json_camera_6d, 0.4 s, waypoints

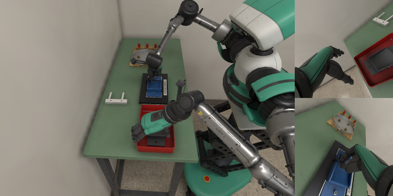R 24 -109 997, -2 71 70, 11 -70 71, 2, tips 15 38 124, 23 56 125, 6 54 126, -10 41 61, -22 40 55. L 17 129 616, 1 71 70, 100 5 -7, 96, tips 15 10 124, 21 -102 125, 4 -104 125, -12 -104 121, -28 -102 104. Base. Camera 695, -2 -71 -71
{"right": {"position": [0.024, -0.109, 0.997], "rotation": [-0.994, -0.093, 0.065, 0.112, -0.697, 0.708], "gripper": 0.002, "thumb": [0.015, 0.038, 0.124], "index": [0.023, 0.056, 0.125], "middle": [0.006, 0.054, 0.126], "ring": [-0.010, 0.041, 0.061], "little": [-0.022, 0.040, 0.055]}, "left": {"position": [0.017, 0.129, 0.616], "rotation": [0.080, -0.703, 0.707, 0.997, 0.046, -0.067], "gripper": 0.096, "thumb": [0.015, 0.010, 0.124], "index": [0.021, -0.102, 0.125], "middle": [0.004, -0.104, 0.125], "ring": [-0.012, -0.104, 0.121], "little": [-0.028, -0.102, 0.104]}, "base": [0.000, 0.000, 0.000]}

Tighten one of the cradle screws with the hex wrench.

{"right": {"position": [0.024, -0.114, 0.992], "rotation": [-0.994, -0.093, 0.065, 0.112, -0.697, 0.709], "gripper": 0.000, "thumb": [0.016, 0.047, 0.121], "index": [0.023, 0.052, 0.124], "middle": [0.006, 0.050, 0.123], "ring": [-0.010, 0.042, 0.058], "little": [-0.021, 0.041, 0.054]}, "left": {"position": [0.017, 0.129, 0.616], "rotation": [0.080, -0.702, 0.707, 0.997, 0.046, -0.067], "gripper": 0.096, "thumb": [0.015, 0.011, 0.124], "index": [0.021, -0.103, 0.126], "middle": [0.004, -0.103, 0.126], "ring": [-0.012, -0.104, 0.121], "little": [-0.028, -0.103, 0.103]}, "base": [0.000, 0.000, 0.000]}
